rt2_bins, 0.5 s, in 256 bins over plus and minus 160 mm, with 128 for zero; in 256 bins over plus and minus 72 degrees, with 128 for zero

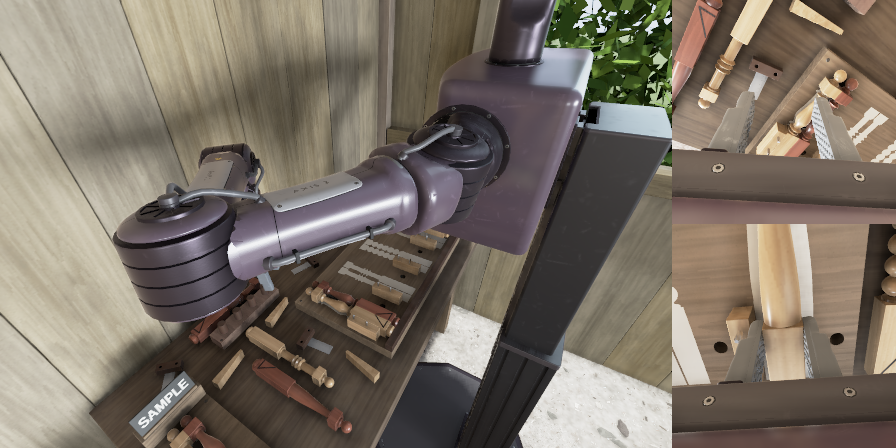R 268 -281 882, 0 0 -100, 0 -100 0, 29. L 406 259 1032, 0 -13 -99, 49 -87 11, 47. Base. Camera -32 596 1546, 48 -65 -59, -83 -56 -6

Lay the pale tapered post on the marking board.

0 128 128 128 128 128 128 255 139 152 122 137 127 93 145 128 128 128
